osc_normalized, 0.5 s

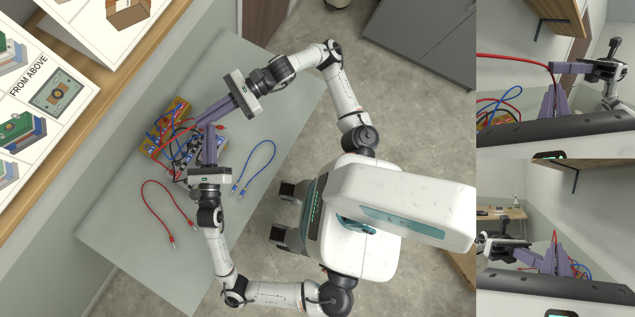R 540 -137 408, 71 65 -28, 68 -74 0, 5. L 520 -138 358, 25 -96 10, -87 -18 47, 5. Base. Camera 371 91 1085, 6 -22 -97, -97 -24 0

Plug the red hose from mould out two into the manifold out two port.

[-0.006, -0.003, 0.000, 0.000, 0.000, 0.000, 0.66, 0.000, 0.000, 0.000, 0.000, 0.000, 0.000, 0.99, 0.000, 0.000, 0.000]
